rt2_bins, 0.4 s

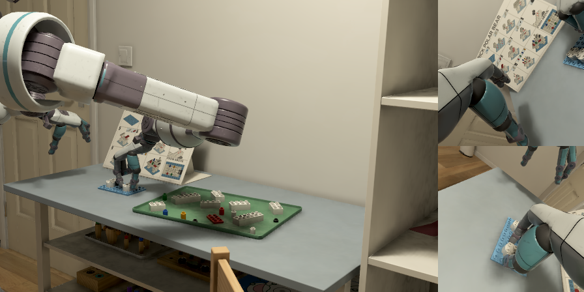R 636 -117 32, 0 1 -100, 24 97 1, 16, tips 21 34 153, 23 83 155, 9 56 78. L 679 148 142, 40 26 -88, -84 48 -24, 119, tips 22 14 152, 30 -130 154, 6 -130 154. Camera -1048 -1081 567, 92 34 -20, 35 -94 3

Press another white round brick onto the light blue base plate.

0 129 110 155 128 128 143 193 129 120 128 127 136 128 128 127 134 128 128 128 128 128 128 0 128 128 128 128 128 128 128 128 128
